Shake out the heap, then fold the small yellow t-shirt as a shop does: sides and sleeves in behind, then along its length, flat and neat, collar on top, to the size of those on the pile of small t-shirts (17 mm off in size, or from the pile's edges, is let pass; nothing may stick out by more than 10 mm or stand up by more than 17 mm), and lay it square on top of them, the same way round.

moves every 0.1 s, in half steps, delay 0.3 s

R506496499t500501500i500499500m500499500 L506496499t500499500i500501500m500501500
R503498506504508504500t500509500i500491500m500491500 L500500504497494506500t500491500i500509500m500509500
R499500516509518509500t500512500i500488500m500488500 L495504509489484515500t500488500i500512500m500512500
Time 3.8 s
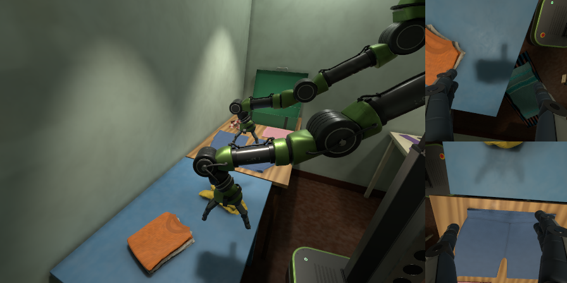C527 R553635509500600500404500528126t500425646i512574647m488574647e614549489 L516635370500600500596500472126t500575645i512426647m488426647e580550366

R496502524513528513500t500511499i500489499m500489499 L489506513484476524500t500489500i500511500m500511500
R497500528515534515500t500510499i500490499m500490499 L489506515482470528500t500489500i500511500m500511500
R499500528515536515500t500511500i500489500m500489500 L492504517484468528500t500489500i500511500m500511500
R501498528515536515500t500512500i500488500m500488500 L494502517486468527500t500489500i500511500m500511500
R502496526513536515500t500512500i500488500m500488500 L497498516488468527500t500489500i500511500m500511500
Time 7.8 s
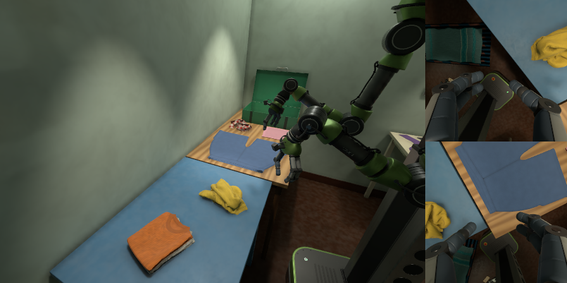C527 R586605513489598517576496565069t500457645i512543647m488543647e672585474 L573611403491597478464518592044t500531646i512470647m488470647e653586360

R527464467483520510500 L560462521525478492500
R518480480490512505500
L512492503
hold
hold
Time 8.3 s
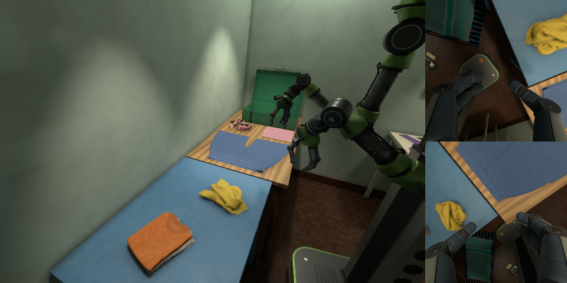C527 R593597505483598506586512549069t500457645i512543647m488543647e680586469 L588602410500600499447501585044t500531646i512470647m488470647e662586354

hold
R502498498 B504501498
B513504494
B525508487
B537512481
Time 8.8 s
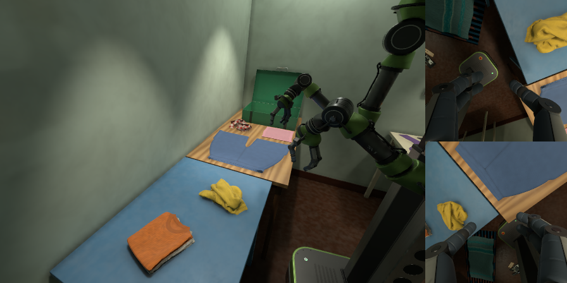C527 R593597505483598505587512548069t500457645i512543647m488543647e680586468 L589601410500600500446500584044t500531646i512470647m488470647e662586354

B547515477
B553516475
B554516473
B552515473
B547514476
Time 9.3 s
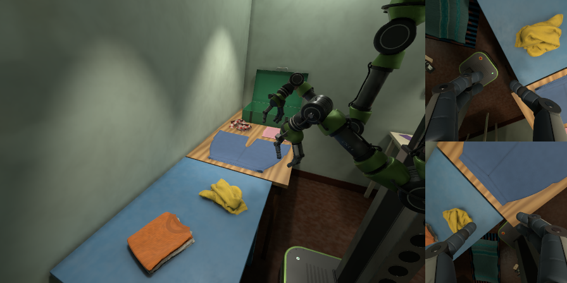C527 R582596510483598506589512543069t500457645i512543647m488543647e668586469 L572601416500600500451500587044t500531646i512470647m488470647e644586355

B538512481
B527509486
B515505492
hold
hold
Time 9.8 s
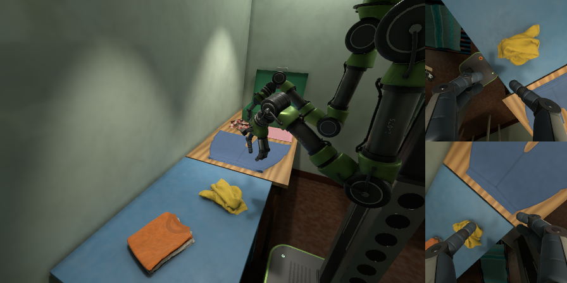C527 R564597519485599507593512535069t500457645i512543647m488543647e647586470 L546602426501600500459501591044t500531646i512470647m488470647e613586359

hold
hold
hold
hold
hold
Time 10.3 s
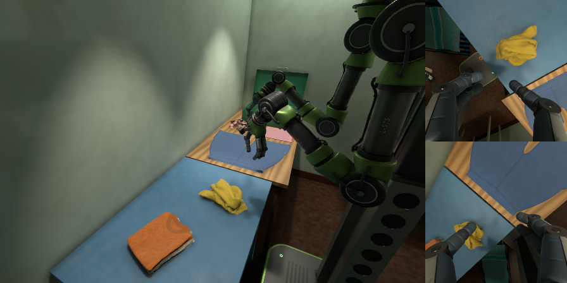C527 R565596520484598508593512534069t500457645i512543647m488543647e644586471 L546601427500600500460500592044t500531646i512470647m488470647e609586360

hold
hold
hold
hold
hold
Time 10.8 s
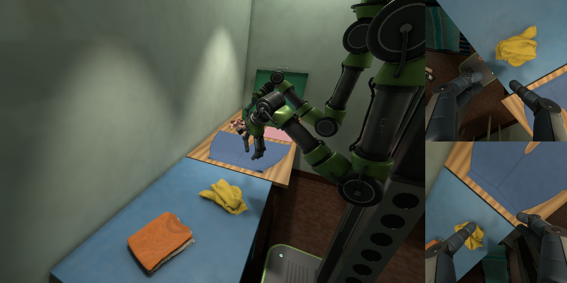C527 R563597520484599508593512534069t500457645i512543647m488543647e644586471 L544602427500600500460501592044t500531646i512470647m488470647e608586361

R500502500 L500502500
R500508498e500510500 L500508498e500510500
R503520497e500522500 L501520498e500522500
R503532497e500536500 L503532497e500536500
R504544499e500544500 L504544499e500544500
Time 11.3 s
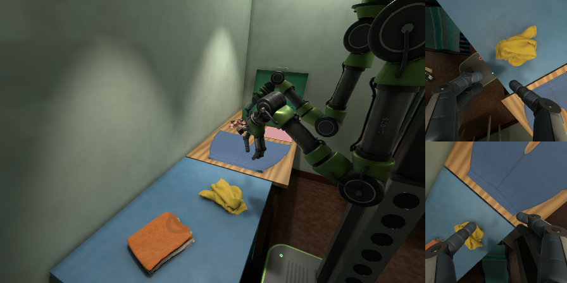C527 R563597520484598508593512534069t500457645i512543647m488543647e644586471 L544602427500600500460501592044t500531646i512470647m488470647e608586361

R502554500e501548498 L502554500e501548498
R502558500e503550497 L502560500e503550497
R501558498e501550498 L501558498e503550497
R501552498e500550500 L501554498e502550500
R501550498e500550500 L501550498e500550500
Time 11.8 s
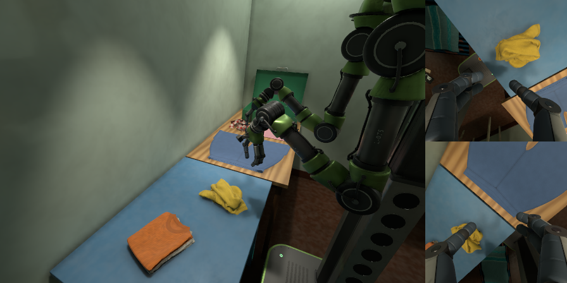C527 R563606520484598508593512534069t500457645i512543647m488543647e644593471 L544611427500600500460501592044t500531646i512470647m488470647e609593360

R502546500e499550502 L502546500e498550500
R502548500e498550500 L502548500e498550500
R502546500e499550502 L502546500e498550500
R501548498e500550500 L501550498e500550500
R501546498e498550500 L501548498e500550500
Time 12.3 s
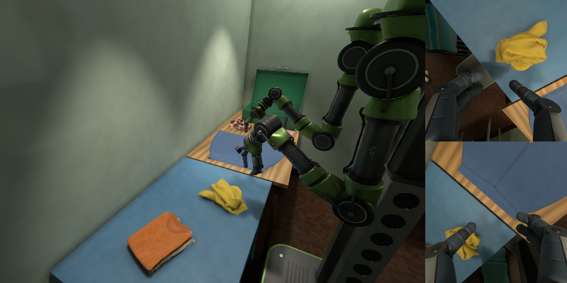C527 R563617520484598508593512534069t500457645i512543647m488543647e645604470 L544622427500600500460500592044t500531646i512470647m488470647e609604360

R501548498e498550500 L501550498e500550500
R502550500e498550500 L502550500e500550500
R502550500e500550500 L502550500e500550500
R502550500e500550500 L502548500e500550500
R501548498e498550500 L501546498e498550500
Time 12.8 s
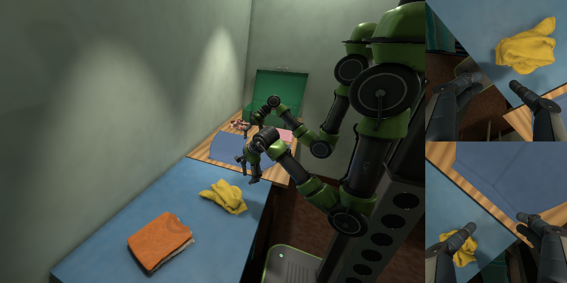C527 R563629520484598508593512534069t500457645i512543647m488543647e645616470 L544634427500600500460500592044t500531646i512470647m488470647e609615360

R501548498e498550500 L501548498e498550500
R501546498e499550502 L501548498e499550502
R500548500e499550502 L502548500e498550500
R500546500e499550502 L502548500e498550500
R502542500e497550503 L502542500e497550503
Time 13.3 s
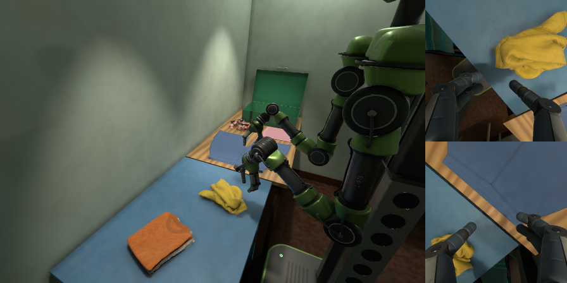C527 R564640520484598507593512534069t500457645i512543647m488543647e645627470 L544645427500600500460501592044t500531646i512470647m488470647e609626360

R502532500e495548505 L502534500e493548506
R502522500e495534503 L501520498e495534505
hold
R501502498
hold
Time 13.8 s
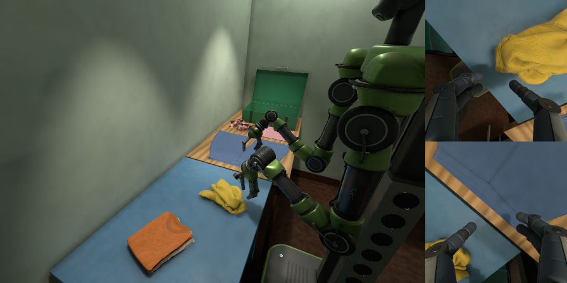C527 R563649520484598508593512534069t500457645i512543647m488543647e644638471 L545654427500600500460501592044t500531646i512470647m488470647e609637360

L502502500
hold
hold
L501516498500498500500
L501534498
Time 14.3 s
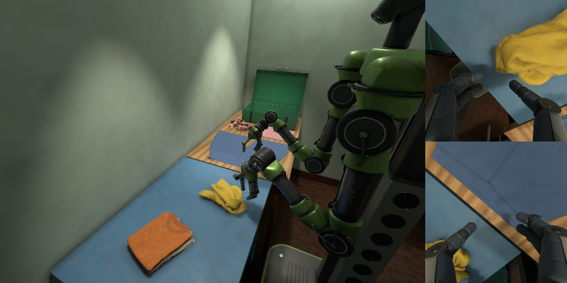C527 R563650520484598508593512534069t500457645i512543647m488543647e644640471 L545655427500600500460500592044t500531646i512470647m488470647e609639361

L503548497500496500500
L505550497500496502500
L505550495500494502500
L505550495
L503550497502496500500
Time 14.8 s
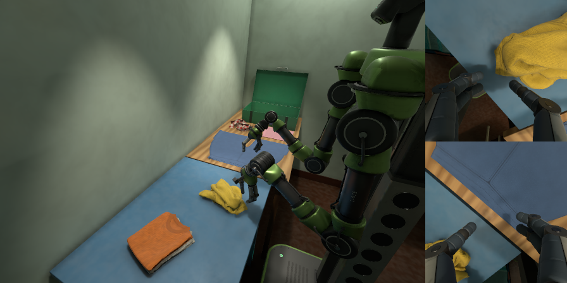C527 R563650520484598507593512534069t500457645i512543647m488543647e644640471 L545661427501600499458501591044t500531646i512470647m488470647e610639359

L503550497502496500500
L503548497500496500500
L503546495500496502500
L503532497500496502500
hold
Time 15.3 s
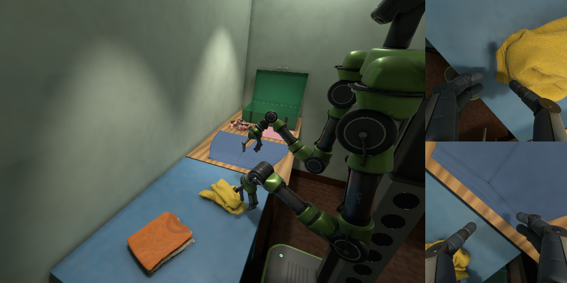C527 R563650520484598507593512534069t500457645i512543647m488543647e644640471 L545672426500600500455500589044t500531646i512470647m488470647e615638355

hold
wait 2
L502502500
L502504500
L502508500
L500508498
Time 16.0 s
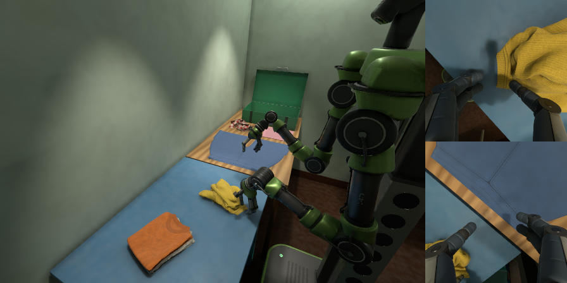C527 R563650520484598508593512534069t500457645i512543647m488543647e644640471 L545677426500600500453500588044t500531646i512470647m488470647e616638353

L500508498
L500506500
L502508500
L502508500
L501508498
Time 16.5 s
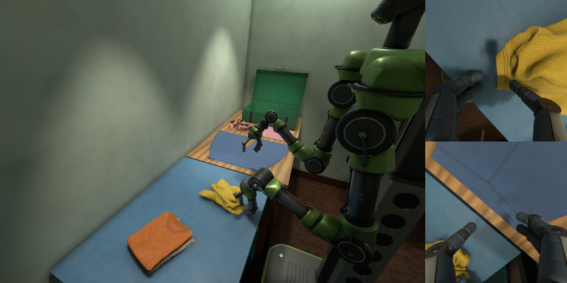C527 R563650520484598508593512534069t500457645i512543647m488543647e644640471 L545679426500600500453500588044t500531646i512470647m488470647e617638353

L501510498
L501512498
L501498498
hold
hold
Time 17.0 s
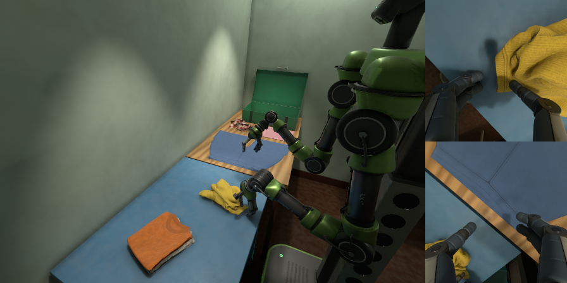C527 R563650520484598507593512534069t500457645i512543647m488543647e644640471 L545680426499600501453499588044t500531645i512470647m488470647e617637353

hold
hold
hold
hold
hold
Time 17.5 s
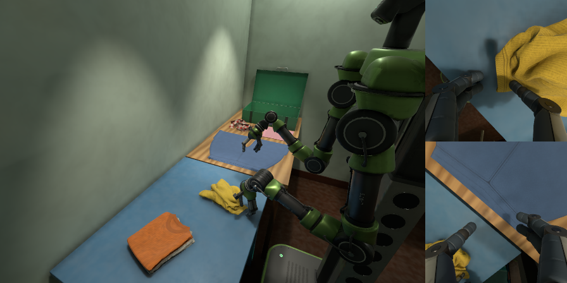C527 R563650520484598508593512534069t500457645i512543647m488543647e644640471 L545680426499600500453499588044t500531645i512470647m488470647e617638353

Lt500495500i500505500m500505500
hold
Lt500495500i500505500m500505500
Lt500495500i500505500m500505500
Lt500495500i500505500m500505500
Lt500495500i500505500m500505500
Lt500495500i500505500m500505500
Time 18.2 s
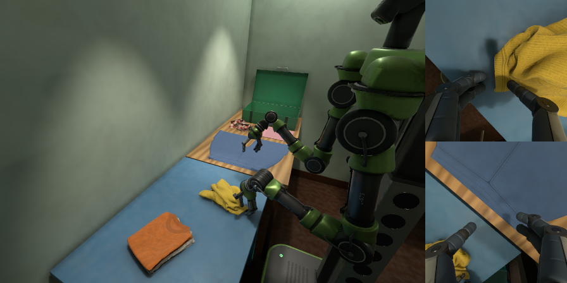C527 R563650520484598508593512534069t500457645i512543647m488543647e644640471 L545680426499600500453499588035t500527645i512475646m488475646e617638353

Lt500495500i500505500m500505500
Lt500495500i500505500m500505500
Lt500495500i500505500m500505500
Lt500495500i500505500m500505500
L502502500t500495500i500505500m500505500
